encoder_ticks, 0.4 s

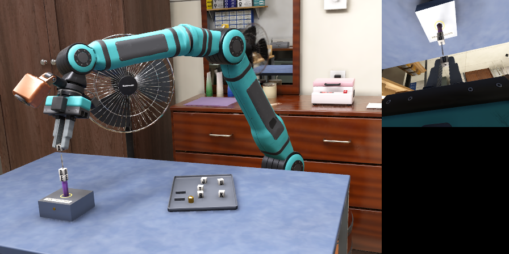R joints 52 27 68 14 62 -31, 690 -717 186, 41 -18 -89, 42 91 1, 15. Base. Camera 1814 -417 470, -97 3 -22, 4 100 -5
2634,2354,2817,2204,2753,1698,15,0,0,2048

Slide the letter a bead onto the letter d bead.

2636,2356,2817,2204,2750,1698,0,0,0,2048
